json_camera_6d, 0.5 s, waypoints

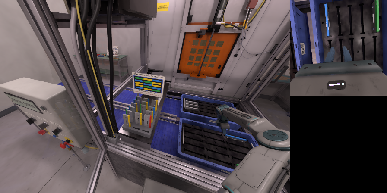R 639 281 788, 37 82 43, -33 55 -77, 27. Base. Head 16 35. Camera 1615, 0 -81 -58
{"arm": {"position": [0.639, 0.281, 0.788], "rotation": [0.870, -0.140, -0.473, -0.328, 0.552, -0.767], "gripper": 0.027}, "base": [0.000, 0.000, 0.000], "head": [0.280, 0.619]}

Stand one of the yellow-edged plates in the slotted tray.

{"arm": {"position": [0.472, 0.229, 0.712], "rotation": [0.943, 0.157, -0.292, -0.330, 0.541, -0.774], "gripper": 0.027}, "base": [0.000, 0.000, 0.000], "head": [0.279, 0.619]}
